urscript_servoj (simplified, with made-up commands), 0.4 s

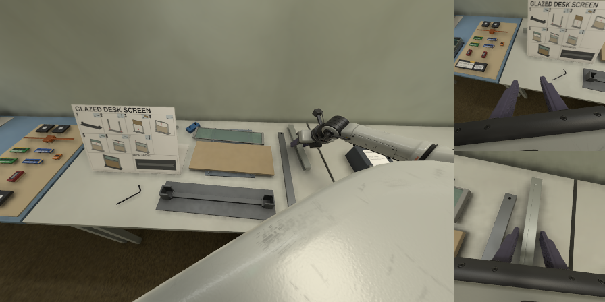R joints -26 70 8 97 -131 49 41, 423 -592 26, 45 -23 -87, -46 -89 0, 47. L joints -2 66 30 131 -106 87 18, 444 377 307, 65 -13 -75, -19 -98 0, 50. Torso joints 399. Base. Head -28 50. Camera 138 -36 584, 57 -30 -77, -47 -88 0
right: servoj([-0.4579, 1.2197, 0.1389, 1.6879, -2.2858, 0.8543, 0.7198])
right: rq_move(160)
left: servoj([-0.0347, 1.1549, 0.5200, 2.2905, -1.8587, 1.5188, 0.3188])
left: rq_move(155)
set_torso([0.399])
set_base([0.000, 0.000, 0.0000])
set_head([-0.4867, 0.8724])

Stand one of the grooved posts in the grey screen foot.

right: servoj([-0.4376, 1.2132, 0.1212, 1.6821, -2.2968, 0.8592, 0.7295])
right: rq_move(240)
